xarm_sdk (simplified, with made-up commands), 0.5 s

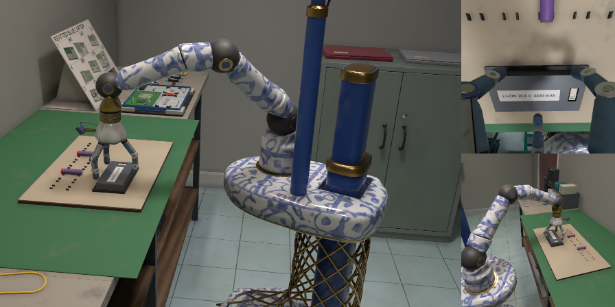R 436 404 47, 0 0 -100, -15 -99 0, 110, tips 0 -62 147, 55 32 147, -55 31 147. Base. Camera -513 1597 712, 40 -84 -37, -89 -45 5
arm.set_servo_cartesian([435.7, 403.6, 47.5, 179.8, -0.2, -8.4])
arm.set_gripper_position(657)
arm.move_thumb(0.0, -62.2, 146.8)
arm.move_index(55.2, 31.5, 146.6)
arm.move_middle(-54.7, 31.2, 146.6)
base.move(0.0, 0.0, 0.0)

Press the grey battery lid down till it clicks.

arm.set_servo_cartesian([399.6, 391.2, 55.8, 176.3, 6.3, -8.0])
arm.set_gripper_position(494)
arm.move_thumb(0.0, -51.5, 146.8)
arm.move_index(35.5, 20.5, 145.6)
arm.move_middle(-35.5, 20.3, 145.7)
base.move(0.0, 0.1, 0.0)
